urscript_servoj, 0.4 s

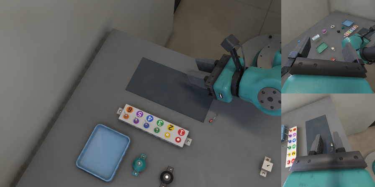R joints -27 72 88 -82 85 -26, 708 -12 57, 36 -82 -44, -92 -39 -4, 32. L joints -10 15 138 14 -49 127, 559 246 293, 97 -7 -24, -17 -89 -42, 94. Camera 968 188 656, -17 -35 -92, -83 55 -6
servoj([-0.4647, 1.2563, 1.5321, -1.4376, 1.4764, -0.4537]) # right
rq_move(167) # right
servoj([-0.1684, 0.2664, 2.4085, 0.2422, -0.8584, 2.2167]) # left
rq_move(0) # left

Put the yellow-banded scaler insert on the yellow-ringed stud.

servoj([-0.4593, 1.2770, 1.5406, -1.4661, 1.4935, -0.4674]) # right
